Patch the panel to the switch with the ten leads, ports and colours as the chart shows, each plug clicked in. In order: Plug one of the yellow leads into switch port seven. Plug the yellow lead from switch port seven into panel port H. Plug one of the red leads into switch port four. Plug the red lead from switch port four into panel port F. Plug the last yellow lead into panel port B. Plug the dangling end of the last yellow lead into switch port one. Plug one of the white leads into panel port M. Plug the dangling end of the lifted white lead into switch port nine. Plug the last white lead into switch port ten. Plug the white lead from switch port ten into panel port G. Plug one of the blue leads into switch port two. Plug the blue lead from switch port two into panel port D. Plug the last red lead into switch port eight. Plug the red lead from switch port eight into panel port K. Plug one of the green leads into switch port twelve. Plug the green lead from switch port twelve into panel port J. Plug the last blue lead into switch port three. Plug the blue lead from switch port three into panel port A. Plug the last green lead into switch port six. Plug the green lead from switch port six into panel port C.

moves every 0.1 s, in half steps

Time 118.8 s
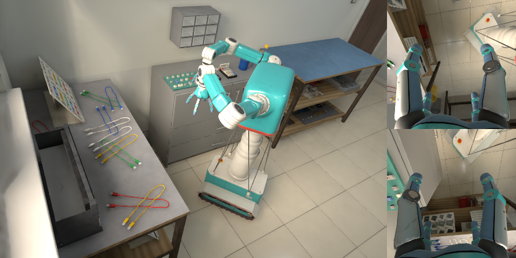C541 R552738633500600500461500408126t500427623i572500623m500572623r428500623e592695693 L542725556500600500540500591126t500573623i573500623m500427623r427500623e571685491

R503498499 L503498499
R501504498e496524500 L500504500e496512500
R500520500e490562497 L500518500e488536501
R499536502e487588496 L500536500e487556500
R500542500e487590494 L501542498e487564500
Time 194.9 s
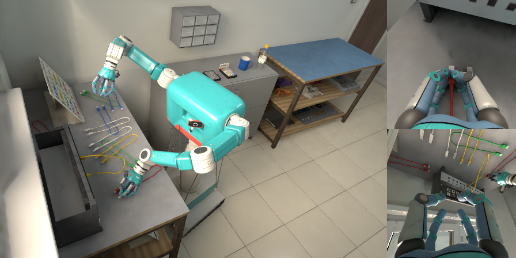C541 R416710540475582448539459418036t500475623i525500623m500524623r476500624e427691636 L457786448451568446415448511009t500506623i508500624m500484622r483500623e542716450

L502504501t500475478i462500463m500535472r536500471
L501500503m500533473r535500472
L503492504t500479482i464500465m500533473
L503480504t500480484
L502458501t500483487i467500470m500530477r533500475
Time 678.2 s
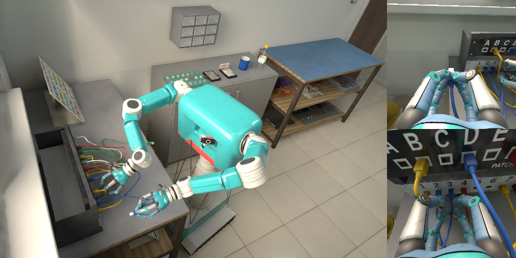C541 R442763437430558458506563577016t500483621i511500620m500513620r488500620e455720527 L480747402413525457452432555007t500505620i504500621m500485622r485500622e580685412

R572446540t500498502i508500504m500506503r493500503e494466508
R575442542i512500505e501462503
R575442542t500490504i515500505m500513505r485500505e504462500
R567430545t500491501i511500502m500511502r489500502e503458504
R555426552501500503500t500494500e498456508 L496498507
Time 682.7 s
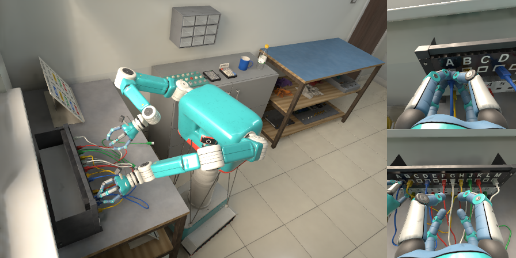C541 R443730474426553458498560580036t500476623i525500623m500525624r476500623e442696557 L440749417416524452448440561007t500505620i504500621m500485622r485500622e545695435

L483498489
L481498488
L485498490
L483498489
L485498490
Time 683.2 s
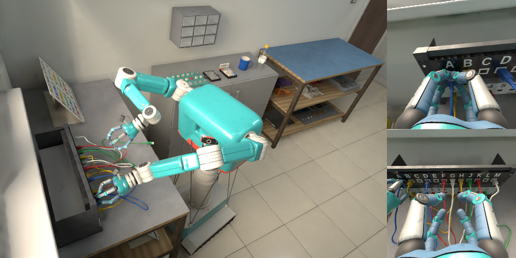C541 R443730475426553458498560580036t500476623i525500623m500525624r476500623e442696557 L439749416416525452448440561007t500505620i504500621m500484622r485500622e544696435

L488498492
L492498494
L496496498
Lr534500472
hold
hold
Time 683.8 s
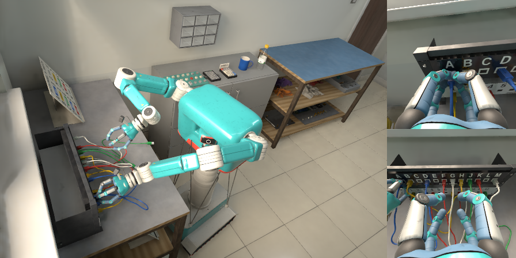C541 R442730474426553458498560580036t500476623i525500623m500525624r476500623e442697557 L439749416416524452448440561007t500505620i504500621m500484622r485500622e545696435

hold
hold
R501500503494504495500 L500496500
R502502505483508485500 L502496501m500534473r534500473
R504506509469516469500 Lt500488491i478500481m500527482r527500482
R510508512457524456500 L499496502t500504499i499500496m500510495r509500495
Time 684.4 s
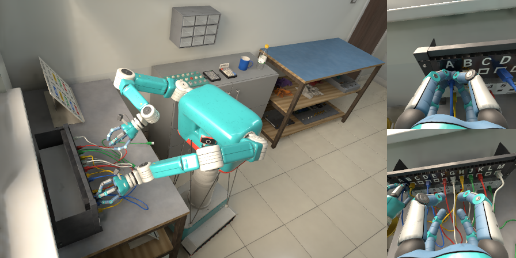C541 R443731475430557456512569571036t500476623i525500623m500525624r476500623e441699560 L439749416416524452448440561007t500505620i504500621m500484622r485500622e545696435

R510510512452532449500 Lt500515503i516500502m500496501r495500501
R509512513450536444500 Lt500515503i518500503m500493501r493500501
R509512513452538440500 Lm500493501r493500501
R511512514455540442500 L503498504m500494501r494500501
R511512514459542439500 L509498504m500498500
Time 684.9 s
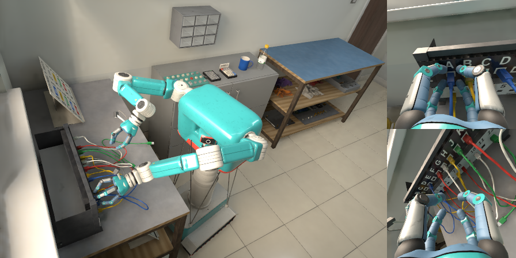C541 R446735478447568449567570524036t500476623i525500623m500525624r476500623e437709567 L439749417416524452448440561030t500521623i521500623m500478623r478500623e545696435

R511512514461542438500 L513494506i501500500m500501500r498500500
R511512514462546437500 L524490514r501500500
R511512514467548437500 L538488521
R509512513472548435500 L548482529r502500500
R509512513475548434500 L556472532e525452499
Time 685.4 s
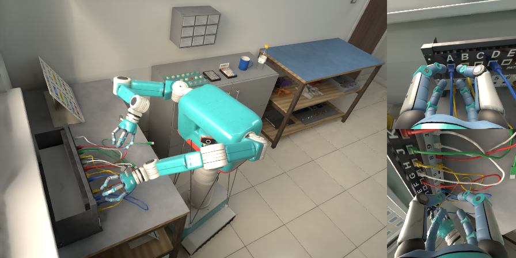C541 R449739482468577444594519471036t500476623i525500623m500525624r476500623e435719574 L447747421416524452448440561030t500522623i522500623m500478623r478500623e549690433

R511512514479550434500 L561460535502498501500
R511512514482550433500 L568452534510496503500t500503500i503500500m500497500r497500500
R512512513486552433500 L571454520531492509500r497500500
R510514512488554434500 L571460502551486514500
R511514510493554434500e501526521 L569464487568480520500
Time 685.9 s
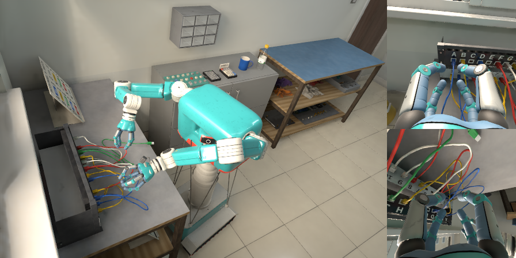C541 R452743485490581442561459433036t500476623i525500623m500525624r476500623e435728579 L465736427417529452449425543035t500524623i524500623m500476623r476500623e562677428

R510512512497552434500 L567466482576476522500
R509512513502552434500 L569470478578472523500
R511514514504552433500 L569470478579470521500
R511514514508552435500 L568470480577466520500
R509512513512552435500 L568470480577464520500
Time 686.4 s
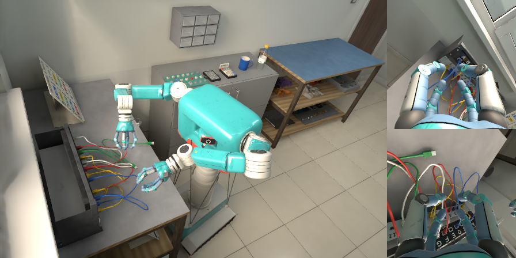C541 R455748488514581443489444418036t500476623i525500623m500525624r476500623e436735583 L483729421422545457467412467036t500525623i525500623m500475623r475500623e586677415

R510512512517552435500 L566470479576462518500e580500482
R510514512519552436500 L567470478574458517500e579498490
R511514514523552436500 L568468480572454516500
R511512514527550437500 L569470478572452513500
R512512513531550437500 L569470478570450512500
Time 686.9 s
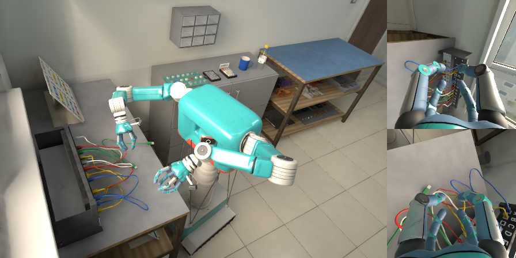C541 R458752492536577447428487432036t500476623i525500623m500525624r476500623e437740586 L502722415429561464506455411036t500525623i525500623m500475623r475500623e608678411

R510514512533548438500 L568470480568450512500
R510518512535544444500 L568470480566446511500
R510522512535540448500 L567470478564444510500
R507534508529532459500 L567470478564442507500e553502511
R505546507521522470500 L566472479562440506500
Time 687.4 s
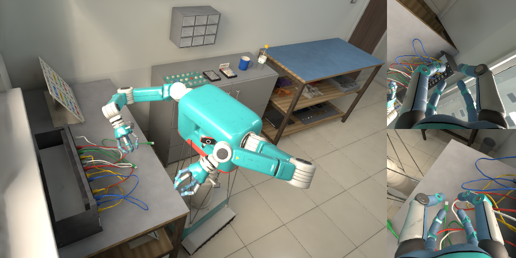C541 R460758494554570453416544469036t500476623i525500623m500525624r476500623e438745588 L520714409439574472555515418036t500525623i525500623m500475623r475500623e625680413

R504558504512510486500 L560474483554444504500
R503566504504504496500 L553478484544452502500
R499554502 L538482487531466500500
R499536502500500500500 L523488494518478500500
R502516501 L510494498509490500500
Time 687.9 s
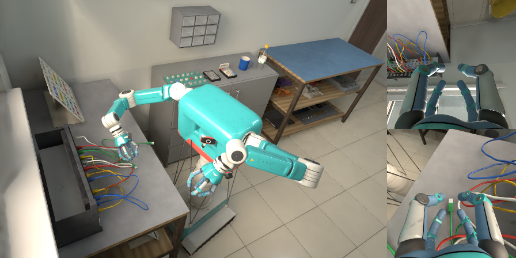C541 R461773495557568454418552476036t500476623i525500623m500525624r476500623e441751590 L532710405447582478580540455036t500525623i525500623m500475623r475500623e632681414

hold
hold
hold
hold
hold
